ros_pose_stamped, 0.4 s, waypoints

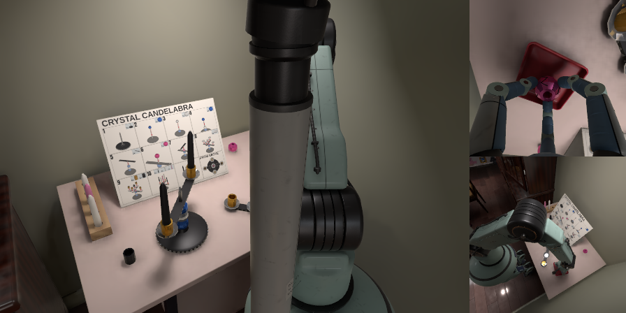R 301 -360 48, -1 -1 -100, 55 84 -2, 36, tips 0 -27 146, 23 13 146, -22 13 146. Base. Camera -165 403 769, 54 -59 -59, -70 -71 7
pose: {position: {x: 0.3014, y: -0.3602, z: 0.0479}, orientation: {x: -0.286, y: -0.958, z: 0.008, w: 0.005}}
gripper: {position: 0.0365}
thumb: {thumb_x: 0.0000, thumb_y: -0.0266, thumb_z: 0.1458}
index: {index_x: 0.0229, index_y: 0.0131, index_z: 0.1458}
middle: {middle_x: -0.0224, middle_y: 0.0127, middle_z: 0.1458}
base: {forward: 0.0000, left: 0.0000, turn_left: 0.000}

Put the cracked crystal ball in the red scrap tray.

pose: {position: {x: 0.3016, y: -0.3604, z: 0.0300}, orientation: {x: -0.286, y: -0.958, z: 0.007, w: 0.006}}
gripper: {position: 0.0218}
thumb: {thumb_x: 0.0000, thumb_y: -0.0176, thumb_z: 0.1423}
index: {index_x: 0.0106, index_y: 0.0061, index_z: 0.1411}
middle: {middle_x: -0.0102, middle_y: 0.0059, middle_z: 0.1409}
